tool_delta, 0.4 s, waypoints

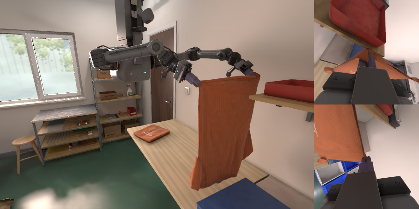R 182 100 695, 63 53 -56, 21 -82 -54, 3. L 551 99 876, 20 50 -84, -78 -44 -44, 7. Base. Camera 1587, 0 27 96, 100 2 0

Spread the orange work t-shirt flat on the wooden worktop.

R500500502499499501497 L501497503500500500493 B500500500
